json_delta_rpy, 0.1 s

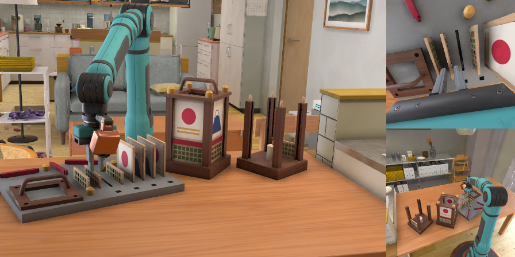R 559 -326 82, 0 0 -100, -10 99 0, 18. Camera 1846 -696 519, -86 45 -24, 46 89 3

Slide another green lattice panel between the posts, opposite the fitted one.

{"arm": {"position": {"x": 0.0, "y": -0.3, "z": -4.7}}}
